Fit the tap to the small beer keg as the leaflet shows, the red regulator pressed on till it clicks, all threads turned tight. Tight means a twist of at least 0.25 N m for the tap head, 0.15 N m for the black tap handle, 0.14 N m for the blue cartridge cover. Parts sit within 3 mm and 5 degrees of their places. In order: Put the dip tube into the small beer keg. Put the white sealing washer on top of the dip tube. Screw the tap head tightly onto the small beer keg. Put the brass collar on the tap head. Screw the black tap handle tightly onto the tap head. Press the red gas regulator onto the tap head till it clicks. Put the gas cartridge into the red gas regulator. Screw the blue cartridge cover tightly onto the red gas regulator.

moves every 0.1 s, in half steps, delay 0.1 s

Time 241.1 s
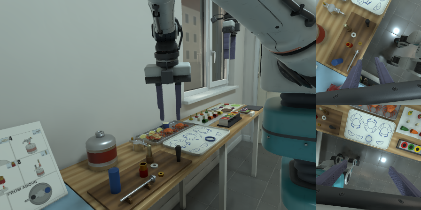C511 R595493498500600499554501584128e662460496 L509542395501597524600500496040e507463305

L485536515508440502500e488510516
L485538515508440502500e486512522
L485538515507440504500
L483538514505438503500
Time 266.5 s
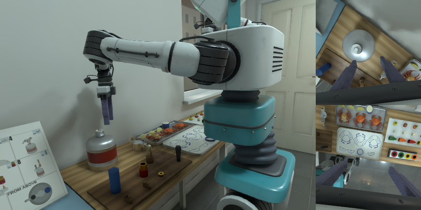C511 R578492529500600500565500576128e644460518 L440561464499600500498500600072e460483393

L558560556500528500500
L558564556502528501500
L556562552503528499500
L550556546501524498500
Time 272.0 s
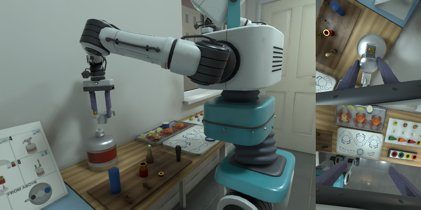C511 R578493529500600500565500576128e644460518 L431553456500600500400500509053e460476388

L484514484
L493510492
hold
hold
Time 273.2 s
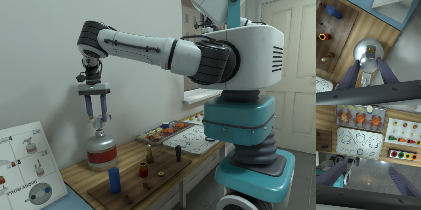C511 R578492529500600500565500576128e644460518 L428557453500600500400500509053e459478386

L500524500
L500520500
L500518500
L501516498
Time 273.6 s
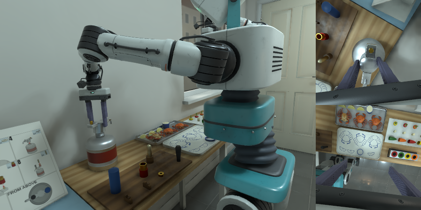C511 R578492529500600500565500576128e644460518 L428563453500600500400500509053e458480386

L501514498
L500508500
hold
hold
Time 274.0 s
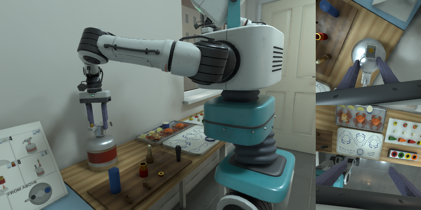C511 R578492529500600500565500576128e644460518 L428565453500600500400500509053e458482386

hold
L500502500502548501500
L500504500502596501500
L500504500500610500500
L500504500500610500500
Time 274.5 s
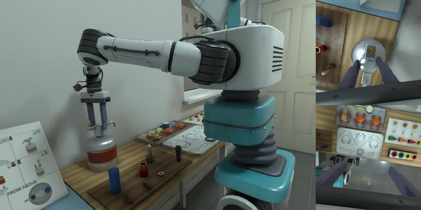C511 R578492529500600500565500576128e644460518 L428565453500600500410500544053e458483386

L502504501500612500500
L502504501500612500500
L502504501500612500500
L503504499500612500500e498504499
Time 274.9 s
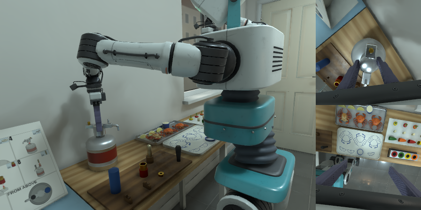C511 R578492529500600500565500576128e644460518 L428566453500600500474500597053e457485385

L501504498500612500500
L501504498500612500500
L501504498500612500500
L501504498500612500500
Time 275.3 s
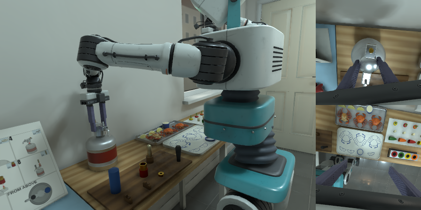C511 R578493529500600500565500576128e644460518 L428566454500600500556500583053e457487385

L501504498500612500500
L501504498500612500500
L501504498500612500500e498506499
L501504498500612500500
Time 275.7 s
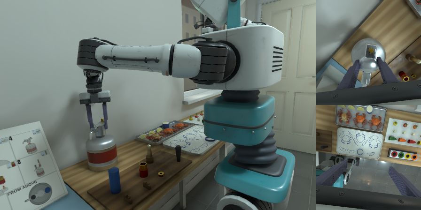C511 R578492529500600500565500576128e644460518 L428566454500600500599500511053e456489384

L499504497500612500500
L499504497500612500500
L499504497500610500500
L499504497500610500500e499498502
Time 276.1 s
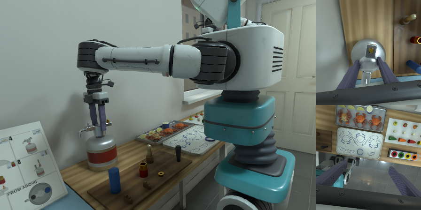C511 R578492529500600500565500576128e644460518 L428566454500600500573500431053e456490384

L498504499500612500500
L498504499500612500500
L498504499500612500500
L498504499500612500500
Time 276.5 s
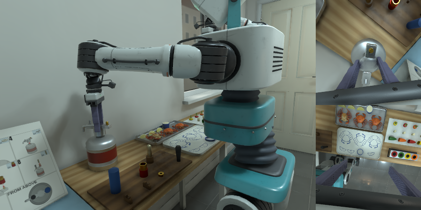C511 R578492529500600500565500576128e644460518 L428566453500600500496500400053e456491384

L498502499500612500500
L498502499500604500516
L500502500500564500500
hold
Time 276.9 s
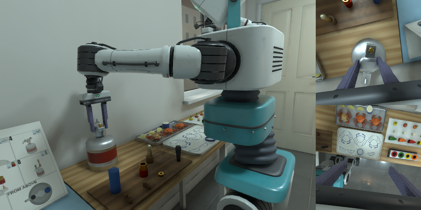C511 R578492529500600500565500576128e644460518 L428566453500600500423500437053e456492384

L500500500500502500500
hold
hold
L500496500
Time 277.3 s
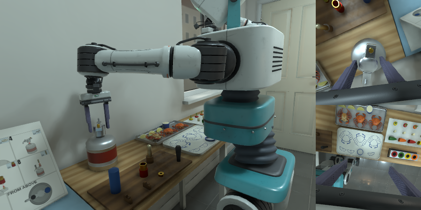C511 R578492529500600500565500576128e644460518 L428566453500600500417500444069e456492384

L500472500
L500446500500498500500
L499436502500482500500
L499442502500460500500
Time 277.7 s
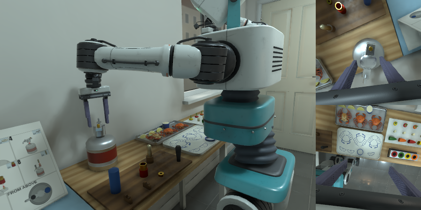C511 R578492529500600500565500576128e644460518 L428558453500600500419500442069e456490383

L500466500500430500500e504474500
L501490498500406500500
L500500500500396500500
L500500500500394500500
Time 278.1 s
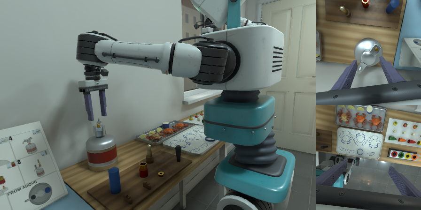C511 R578492529500600500565500576128e644460518 L428552453500600500465500406069e457485384

L500500500500394500500
L500500500500394500500
L500500500500394500500
L500500500500394500500
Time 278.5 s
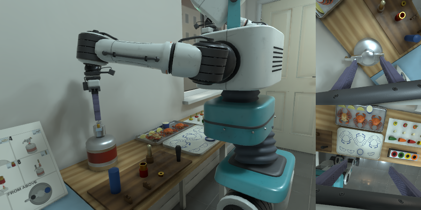C511 R578492529500600500565500576128e644460518 L428552453500600500544500410069e457484384

L500500500500394500500e503488502
L500500500500394500500
L500500500500394500500
L500500500500394500500
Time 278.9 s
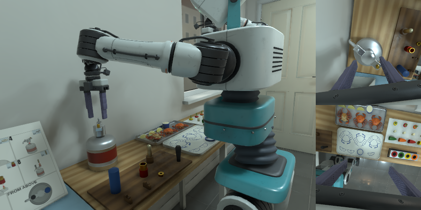C511 R578492529500600500565500576128e644460518 L428552453500600499596500471069e457482384

L500500500502394501500
L500504500502398501500
L500526500500420500500
L502550501500446500500
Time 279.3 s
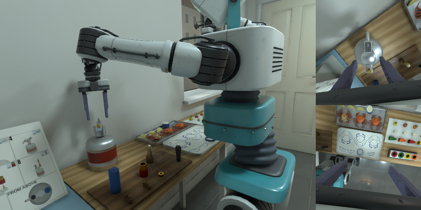C511 R578492529500600500565500576128e644460518 L428553453500600500589500546069e458481384

L500564500500472500500e495522504
L498562499500492500460e497520505
L500538500500500500460
L500512500500500500460
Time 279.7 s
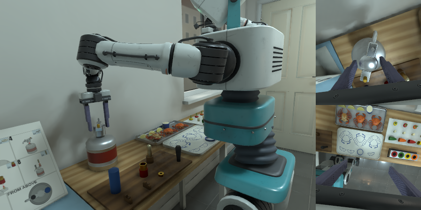C511 R578492529500600500565500576128e644460518 L428566453500600499579500562067e457486385

L502500501500500500460
L500500500500500500490
L500500500500502500490
L500500500500502500490
hold
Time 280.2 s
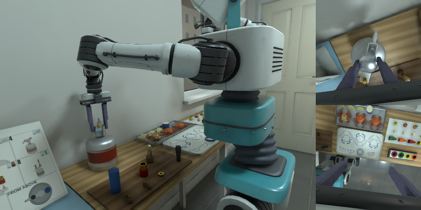C511 R578492529500600500565500576128e644460518 L428566453500600500579500561053e457486385

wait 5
L498500499
hold
hold
L498502499500544500500
L498504499500588500500
L498504499500602500500
L498504499500604500500
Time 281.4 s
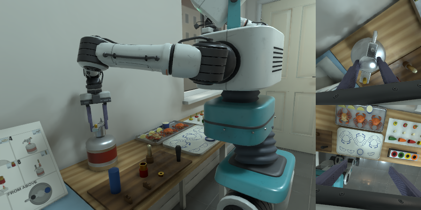C511 R578492529500600500565500576128e644460518 L428566453500600500595500532053e457487385

L500504500500604500500
L500504500500604500500
L500504500500604500500
L500504500500604500500e500500496
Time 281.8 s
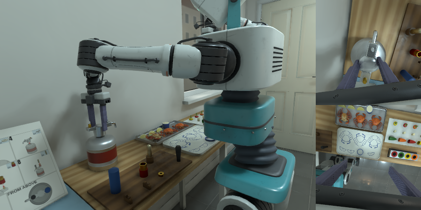C511 R578492529500600500565500576128e644460518 L428567453500600500589500454053e456489384

L500504500500604500500
L500504500500604500500
L501504498500604500500
L501504498500604500500
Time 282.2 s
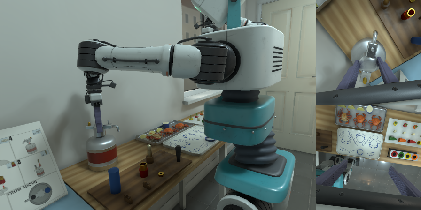C511 R578492529500600500565500576128e644460518 L428567453500600500529500404053e456490384

L501504498500604500500
L501504498500604500500
L501502498500604500500
L501500498500598500516e499498502
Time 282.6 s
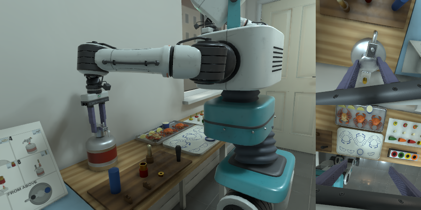C511 R578492529500600500565500576128e644460518 L428567454500600500452500413053e456492384

L501500498500560500500
L499500497500520500500
hold
hold
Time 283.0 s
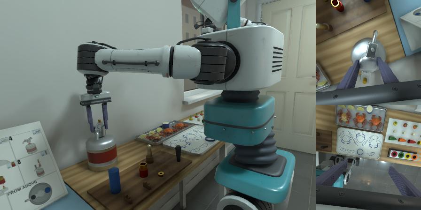C511 R578493529500600500565500576128e644460518 L428567454500600500417500444053e456491384

hold
L502494501
L502470501
L502444501500496500500
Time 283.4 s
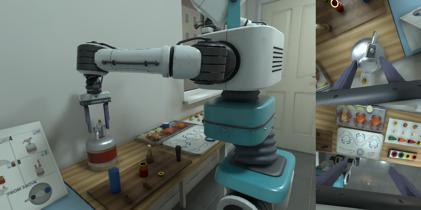C511 R578492529500600500565500576128e644460518 L428566453500600500417500444069e456491383

L500436500500480500500
L500444500498460499500
L500468500498428499500
L499490502500400500500
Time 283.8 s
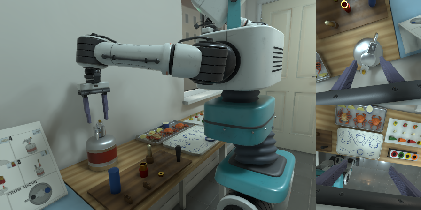C511 R578492529500600500565500576128e644460518 L428554453500600500427500431069e457486383

L500500500500390500500
L500500500500388500500e503490499
L500500500500388500500
L500500500500388500500
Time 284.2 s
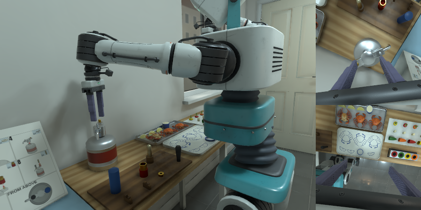C511 R578492529500600500565500576128e644460518 L428553453500600500499500400069e457484384

L500500500500388500500
L500500500500388500500
L500500500500388500500e503488504
L500500500500388500500
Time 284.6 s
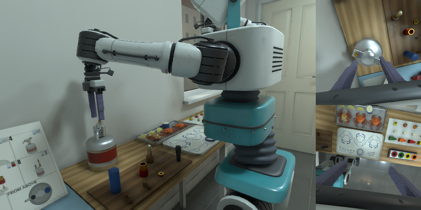C511 R578492529500600500565500576128e644460518 L428553453500600500576500435069e457483384

L500500500502386501500
L500500500500386500500
L500500500500388500500
L500500500500388500500
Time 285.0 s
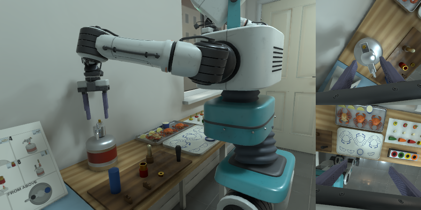C511 R578492529500600500565500576128e644460518 L428553453500600500599500516069e458481384

L500500500500388500500e503486502
L500500500500388500500
L500500500500388500500
L500500500500388500500
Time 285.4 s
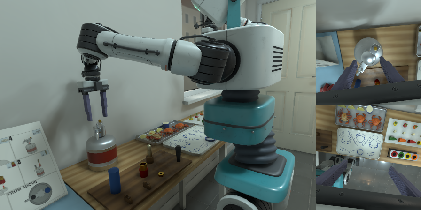C511 R578492529500600500565500576128e644460518 L428553453500600500552500585069e458479385

L500500500500388500500
L500500500500388500500
L500500500500388500500
L500500500500388500500e506484506
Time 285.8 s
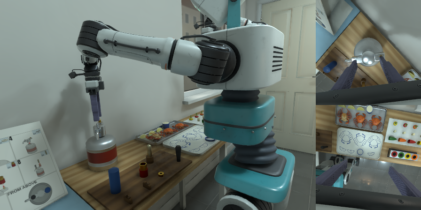C511 R578492529500600500565500576128e644460518 L428553453500600500469500595069e459477385

L500500500500388500500
L500504500498392499500
L500526500500416500500
L500550500500444500500
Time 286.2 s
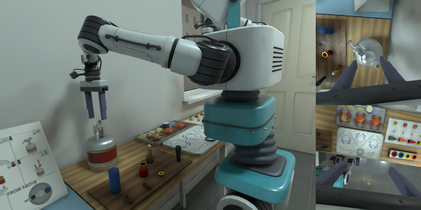C511 R578492529500600500565500576128e644460518 L428553453500600500408500539069e460474386

L500562500500472500500
L500560500500492500460
L500538500500500500460
L500512500500500500460
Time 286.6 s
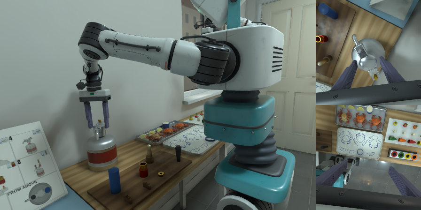C511 R578492529500600500565500576128e644460518 L428565453500600500401500514069e459479387

L500500500500500500460
L500500500500500500490
L500500500500502500490
L500500500500502500490
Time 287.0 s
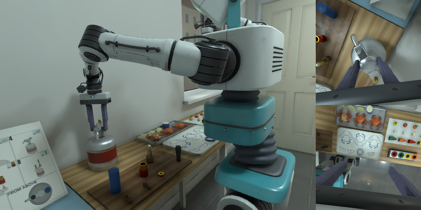C511 R578492529500600500565500576128e644460518 L428567453500600500401500514053e459480387

L500500500500500500500
hold
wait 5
L498502499500520500500
L498508499500558500500
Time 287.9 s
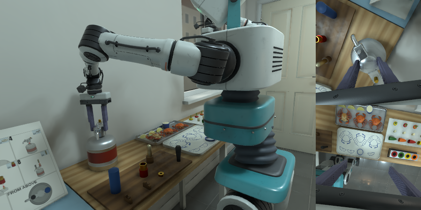C511 R578492529500600500565500576128e644460518 L428567453500600500401500514053e459480387

L498512499500582500500
L498516499500590500500
L500518500500592500500
L500520500500590500500
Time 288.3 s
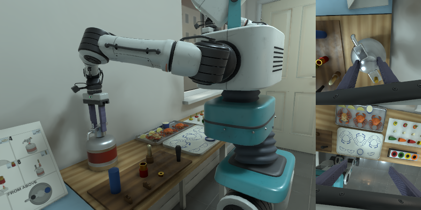C511 R578492529500600500565500576128e644460518 L428567453500600500423500564053e458482387

L501522498500590500500
L501522498500592500500
L501522498500592500500
L501522498500592500500
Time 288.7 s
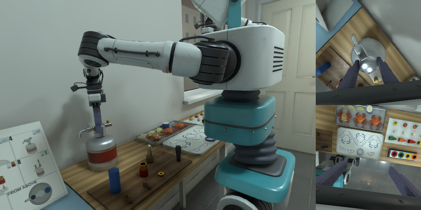C511 R578492529500600500565500576128e644460518 L428567453500600500481500598053e457484386

L501522498500592500500
L499522497500590500500
L499522497498590499500
L499522497498592499500
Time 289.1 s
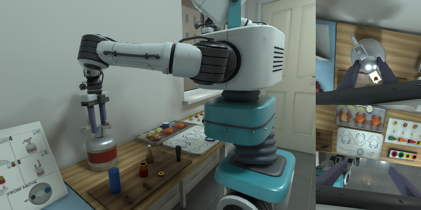C511 R578492529500600500565500576128e644460518 L428567454500600500548500588053e457486385

L499522497498592499500
L499522497498590499500
L499522497498590499500
L499522497498592499500
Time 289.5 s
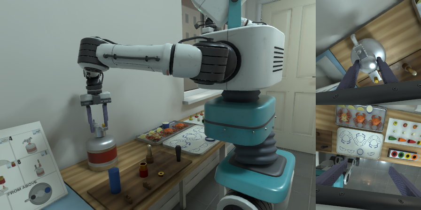C511 R578492529500600500565500576128e644460518 L428567454500600500593500537053e457488385

L499524497498592499500
L499524497497582501500
L499522497499562502500
L497522496500544500500
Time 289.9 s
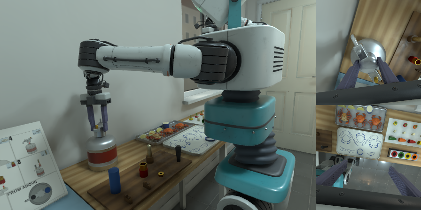C511 R578492529500600500565500576128e644460518 L428567454500600500596500471053e456490385

L497522496500538500500
L497524496498536499500
L497524496497536501500
L497524496499538502500
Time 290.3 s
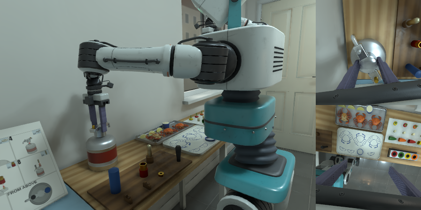C511 R578492529500600500565500576128e644460518 L428567454500600500582500443053e456491385

L497524496500538500500
L497524496500536500500
L497522496500536500500
L497522496497534501500
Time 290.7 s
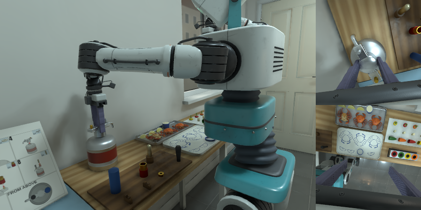C511 R578492529500600500565500576128e644460518 L428568454500600501564500423053e456491384

L497520496497520501500
hold
hold
L498502499500502500500
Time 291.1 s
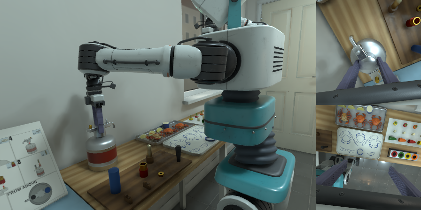C511 R578492529500600500565500576128e644460518 L428568453500600500553500415053e456492384

L499504497500504500518
hold
hold
hold
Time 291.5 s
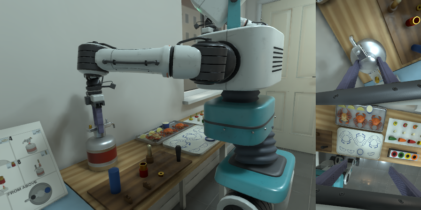C511 R578492529500600500565500576128e644460518 L428568453500600500552500415053e456491384

hold
hold
hold
hold
L502496501
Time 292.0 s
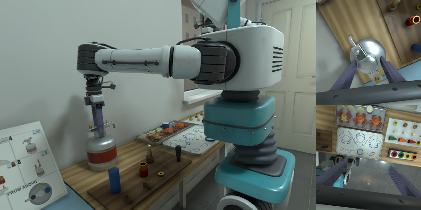C511 R578492529500600500565500576128e644460518 L428568453500600500552500414071e456492384

L502476501
L502452501500500500474
L506430497500498500500
L519422490500496500500
